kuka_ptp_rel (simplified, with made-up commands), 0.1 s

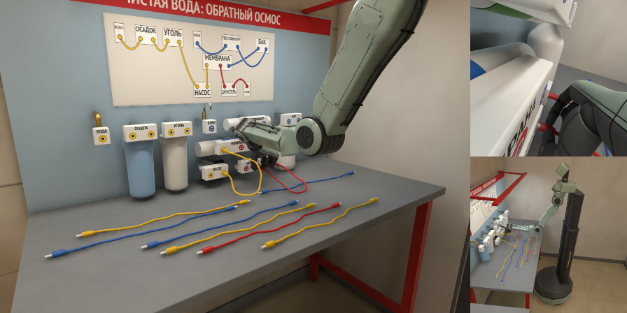R joints 19 22 70 -44 -75 103, 632 -335 54, 33 -20 -92, -34 -94 8, 1, tips 21 41 129, 25 68 132, 8 55 76, -14 52 67. Torso joints 724. Base. Camera -41 609 396, 64 -73 -24, -76 -65 -1

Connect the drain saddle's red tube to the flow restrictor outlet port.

PTP_REL {A1 0.05, A2 -0.28, A3 0.45, A4 0.06, A5 -0.09, A6 -0.16}
GRIP(2.3)
